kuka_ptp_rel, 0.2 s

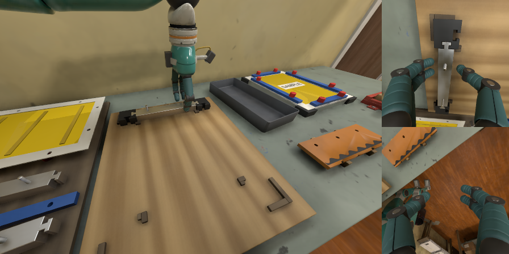R joints 98 108 -95 119 -77 78 -62, 333 -432 199, -1 0 -100, 1 -100 0, 59, tips 0 -39 146, 12 38 147, -12 38 147. L joints 73 35 -62 80 70 -91 87, 516 106 54, 3 4 -100, -86 -51 -5, 43, tips 0 31 145, 12 -29 147, -12 -29 147. Torso joints 484. Base. Head 12 41. Camera 191 17 247, 74 15 -66, 20 -98 0

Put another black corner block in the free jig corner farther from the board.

R: PTP_REL {A1 0.10, A2 0.09, A3 0.09, A4 0.10, A5 0.01, A6 0.08, A7 0.06}
R: GRIP(60.4)
L: PTP_REL {A1 0.11, A2 5.29, A3 1.23, A4 6.68, A5 2.53, A6 -2.17, A7 3.99}
L: GRIP(55.1)
L: SET_thumb({thumb_x 0.0, thumb_y 2.1, thumb_z 0.0})
L: SET_index({index_x 0.0, index_y -2.2, index_z 0.0})
L: SET_middle({middle_x 0.0, middle_y -2.0, middle_z 0.0})
